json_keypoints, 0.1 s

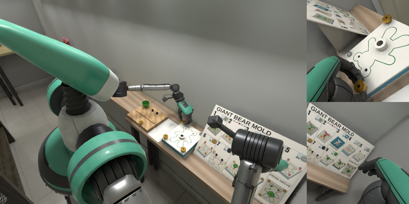R 339 -401 369, 0 0 -100, 100 0 0, 96, tips 15 -12 123, 21 106 124, 4 106 125, -13 107 122, -28 104 102. L 557 79 67, 0 0 -100, -13 99 0, 21, tips 16 -29 124, 23 -64 125, 6 -65 125, -10 -41 57, -22 -42 51. Base. Camera -12 -479 810, 42 68 -60, 83 -55 -3
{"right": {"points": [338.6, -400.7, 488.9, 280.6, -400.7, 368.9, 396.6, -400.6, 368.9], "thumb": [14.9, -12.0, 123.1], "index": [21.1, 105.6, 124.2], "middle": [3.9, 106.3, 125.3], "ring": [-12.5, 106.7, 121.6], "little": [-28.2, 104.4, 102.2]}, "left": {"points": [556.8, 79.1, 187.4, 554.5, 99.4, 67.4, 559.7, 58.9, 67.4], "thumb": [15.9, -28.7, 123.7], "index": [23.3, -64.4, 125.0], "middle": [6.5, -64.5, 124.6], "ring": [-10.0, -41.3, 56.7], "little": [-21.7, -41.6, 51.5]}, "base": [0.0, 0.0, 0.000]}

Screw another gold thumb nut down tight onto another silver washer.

{"right": {"points": [338.1, -400.5, 489.1, 280.2, -400.5, 369.1, 396.2, -400.4, 369.2]}, "left": {"points": [556.9, 79.1, 188.1, 555.5, 91.8, 68.1, 558.8, 66.3, 68.1], "thumb": [13.9, -34.7, 122.7], "index": [23.3, -62.4, 125.0], "middle": [6.5, -63.6, 124.7], "ring": [-9.9, -42.5, 56.5], "little": [-21.5, -42.0, 50.9]}, "base": [0.0, -0.1, 0.000]}
